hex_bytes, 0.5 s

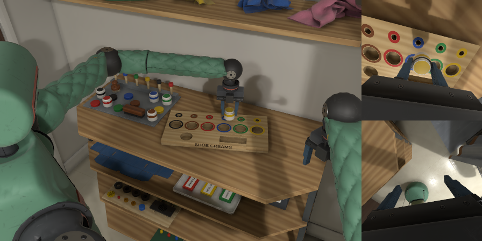R 356 694 646, 0 100 0, 55 0 -84, 110. L 167 880 1199, 0 100 0, 98 0 -18, 46. Camera 1773, -3 61 79, 100 5 0

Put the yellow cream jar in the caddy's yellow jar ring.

80180B8038078008020006A0D4786D800800800A3D
